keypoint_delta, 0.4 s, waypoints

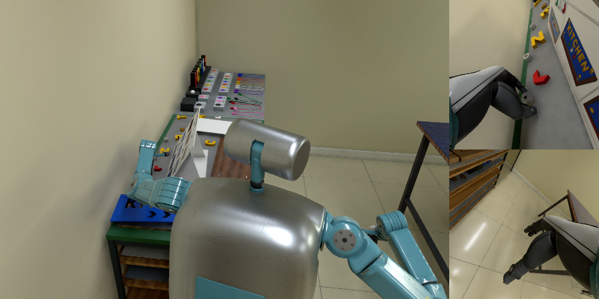R 526 919 883, -4 99 -11, 33 12 94, 96, tips 15 -12 123, 21 106 124, 4 106 125. L -349 971 1433, 0 100 0, 43 0 -90, 23, tips 16 -20 125, 16 -73 126, 6 -43 75. Base. Camera 1820, 1 50 86, 100 -2 0

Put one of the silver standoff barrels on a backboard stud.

R500500500t500500500 L500502500498500505502500497t500500500i500500500m499500500 B500500500
